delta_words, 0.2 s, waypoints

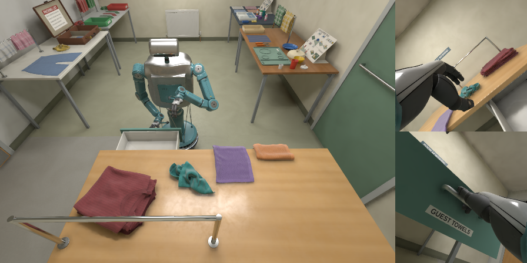R -384 1141 1068, -6 48 -87, -19 -86 -47, 0, tips 65 96 80, 23 81 105, 5 84 111. L -171 856 986, -5 71 -71, 5 71 70, 54, tips 15 -12 125, 21 -81 125, 4 -82 125. Base. Camera 1793, 0 72 70, 100 1 0

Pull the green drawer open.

R down 1 away 11 tipnear 1t499500500i499495498m500500500 L away 1 open 1t500500500m500500500
